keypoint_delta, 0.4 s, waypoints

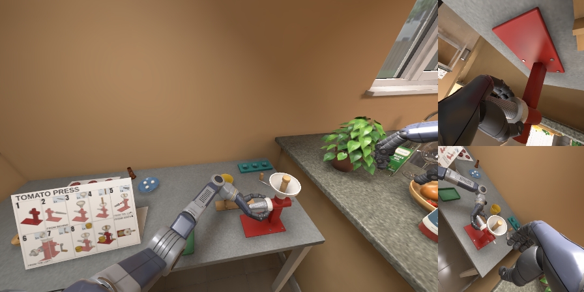R 399 217 240, 0 100 0, -56 0 83, 42, tips 15 18 124, 21 76 125, 4 75 126, -12 76 122, -28 78 109. L 202 576 411, 99 -4 12, -12 -67 73, 49, tips 16 -16 124, 21 -79 125, 4 -81 125, -13 -75 121, -28 -78 109. Base. Camera 723, 0 54 84, 100 0 0

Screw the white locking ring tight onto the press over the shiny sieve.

R500500500498500503503500496t500500500i500501500m500500500r500499500l500500500 L502496501504498462495505537t500479496i500514498m500507499r500502500l500502500 B500500500
